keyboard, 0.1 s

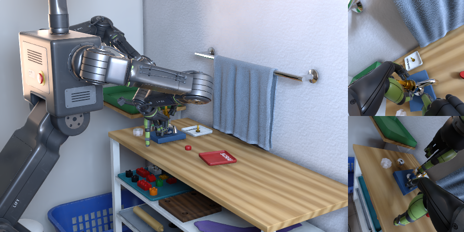R -78 647 1939, 2 100 7, 40 -7 91, 92, tips 15 -7 124, 24 101 125, 6 101 125, -10 40 66, -21 39 60. L -31 576 2038, -1 100 1, -71 0 -70, 39, tips 15 -20 124, 24 -74 125, 6 -74 125, -10 -41 66, -21 -39 59. Base. Camera 681, 0 28 96, 100 0 0

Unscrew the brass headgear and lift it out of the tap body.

R> x2 L> a1 e12
